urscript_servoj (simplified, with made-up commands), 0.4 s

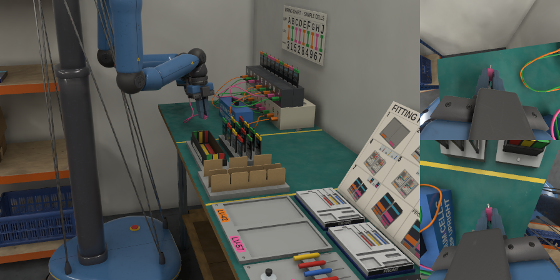R joints -30 -9 110 -9 -102 104, 357 -95 70, 8 -13 -99, -97 -25 -4, 12. L joints -20 -13 106 -42 -90 85, 395 257 75, 27 61 -75, 91 -41 -1, 12. Torso joints 767. Base. Camera -134 -1775 622, 28 89 -35, 96 -30 -1
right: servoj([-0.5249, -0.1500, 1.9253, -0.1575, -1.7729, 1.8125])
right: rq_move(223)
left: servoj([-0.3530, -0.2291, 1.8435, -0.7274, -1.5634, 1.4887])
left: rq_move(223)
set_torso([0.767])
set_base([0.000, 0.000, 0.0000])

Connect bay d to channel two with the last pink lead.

right: servoj([-0.5986, -0.0187, 1.9150, -0.1386, -1.8102, 1.6026])
right: rq_move(255)
left: servoj([-0.2607, -0.1992, 1.9305, -0.6459, -1.4003, 1.1124])
left: rq_move(255)
